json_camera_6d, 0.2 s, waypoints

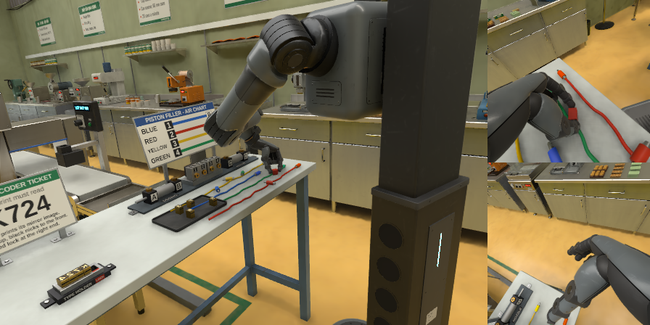R 312 -347 1341, -68 69 26, 43 8 90, 96, tips 17 -13 122, 29 106 123, 6 107 125, -18 107 121. L 120 26 1295, 22 97 -4, -79 15 -60, 12, tips 17 -26 123, 25 -66 125, 6 -44 75, -13 -40 67. Base. Camera 445, -8 -95 -30
{"right": {"position": [0.312, -0.347, 1.341], "rotation": [-0.597, -0.722, 0.349, 0.429, 0.081, 0.900], "gripper": 0.096, "thumb": [0.017, -0.013, 0.122], "index": [0.029, 0.106, 0.123], "middle": [0.006, 0.107, 0.125], "ring": [-0.018, 0.107, 0.121]}, "left": {"position": [0.120, 0.026, 1.295], "rotation": [0.578, -0.165, -0.799, -0.786, 0.150, -0.600], "gripper": 0.012, "thumb": [0.017, -0.026, 0.123], "index": [0.025, -0.066, 0.125], "middle": [0.006, -0.044, 0.075], "ring": [-0.013, -0.040, 0.067]}, "base": [0.000, 0.000, 0.000]}

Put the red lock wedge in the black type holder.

{"right": {"position": [0.312, -0.347, 1.341], "rotation": [-0.597, -0.723, 0.349, 0.429, 0.081, 0.900], "gripper": 0.096, "thumb": [0.017, -0.013, 0.122], "index": [0.029, 0.106, 0.124], "middle": [0.006, 0.107, 0.125], "ring": [-0.018, 0.107, 0.121]}, "left": {"position": [0.120, 0.026, 1.295], "rotation": [0.570, -0.162, -0.806, -0.793, 0.150, -0.591], "gripper": 0.000, "thumb": [0.017, -0.033, 0.123], "index": [0.024, -0.058, 0.123], "middle": [0.006, -0.044, 0.074], "ring": [-0.013, -0.040, 0.067]}, "base": [0.000, 0.000, 0.000]}
